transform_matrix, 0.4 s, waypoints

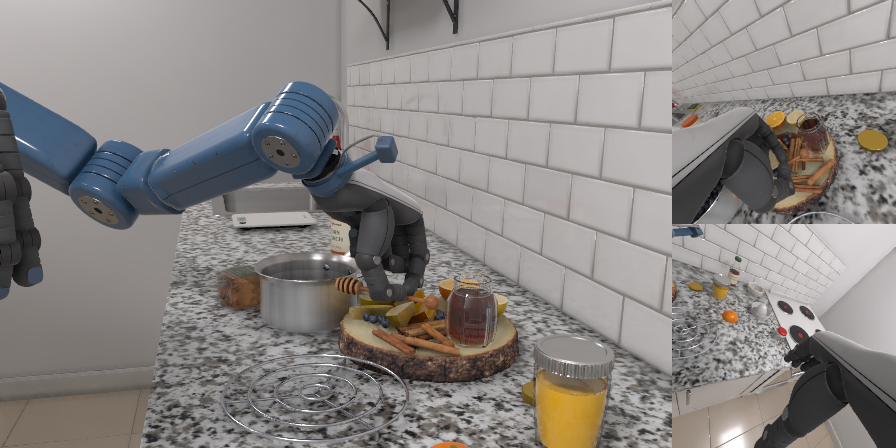R 760 69 240, 0 0 -100, 100 0 0, 136, tips 21 -15 175, 30 148 177, 6 149 178, -18 150 173, -40 147 146. L 892 557 87, 20 3 -98, -4 -100 -4, 0, tips 24 -56 154, 26 -76 156, 9 -63 90, -14 -59 80, -31 -60 73. Camera 1264 -163 355, -54 82 -20, 83 55 0
right matrix: -0.001 1.000 -0.003 0.760 1.000 0.001 -0.002 0.069 -0.002 -0.003 -1.000 0.240; gripper: 0.136; thumb: 0.021 -0.015 0.175; index: 0.030 0.148 0.177; middle: 0.006 0.149 0.178; ring: -0.018 0.150 0.173; little: -0.040 0.147 0.146
left matrix: 0.979 -0.038 0.199 0.892 -0.046 -0.998 0.033 0.557 0.197 -0.041 -0.980 0.087; gripper: 0.000; thumb: 0.024 -0.056 0.154; index: 0.026 -0.076 0.156; middle: 0.009 -0.063 0.090; ring: -0.014 -0.059 0.080; little: -0.031 -0.060 0.073

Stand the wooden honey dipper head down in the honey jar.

right matrix: 0.000 1.000 -0.002 0.760 1.000 0.000 -0.001 0.069 -0.001 -0.002 -1.000 0.240
left matrix: 0.885 0.025 0.465 0.892 -0.004 -0.998 0.062 0.558 0.466 -0.057 -0.883 0.136; thumb: 0.025 -0.063 0.151; index: 0.028 -0.070 0.153; middle: 0.009 -0.064 0.089; ring: -0.015 -0.062 0.079; little: -0.030 -0.060 0.073
